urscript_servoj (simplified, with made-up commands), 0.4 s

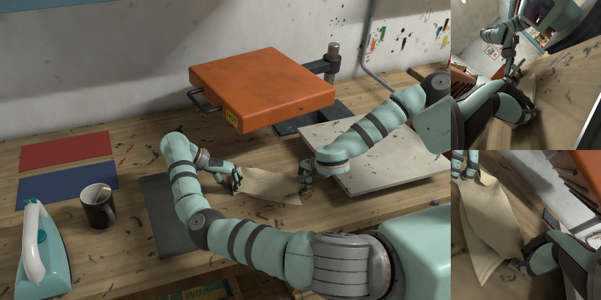R joints 121 21 -106 98 -136 82 -85, 502 68 14, 2 0 -100, 99 -11 2, 9, tips 13 29 104, 17 51 105, 3 51 105. L joints 63 47 -25 52 161 -133 -43, 555 266 19, -11 -32 -94, 29 89 -34, 0, tips 13 -32 104, 18 -45 105, 3 -45 105. Torso joints 184. Camera -271 556 832, 75 -24 -61, -32 -95 -1
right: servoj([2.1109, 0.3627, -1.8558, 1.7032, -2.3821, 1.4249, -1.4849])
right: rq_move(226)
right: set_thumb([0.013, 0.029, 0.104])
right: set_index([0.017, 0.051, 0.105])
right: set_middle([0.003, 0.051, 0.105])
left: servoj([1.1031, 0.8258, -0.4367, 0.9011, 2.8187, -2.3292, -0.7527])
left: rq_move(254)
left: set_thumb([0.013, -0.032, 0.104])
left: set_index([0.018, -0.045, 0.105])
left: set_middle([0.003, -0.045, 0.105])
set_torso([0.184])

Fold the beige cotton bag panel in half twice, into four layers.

right: servoj([2.1653, 0.3952, -1.8298, 1.7463, -2.3391, 1.4504, -1.5063])
right: rq_move(243)
right: set_thumb([0.014, 0.033, 0.103])
right: set_index([0.017, 0.049, 0.104])
right: set_middle([0.003, 0.050, 0.105])
left: servoj([1.0180, 0.9107, -0.3787, 1.1259, 2.7567, -2.1730, -0.6679])
left: rq_move(255)
left: set_thumb([0.013, -0.037, 0.102])
left: set_index([0.018, -0.041, 0.104])
left: set_middle([0.004, -0.043, 0.104])
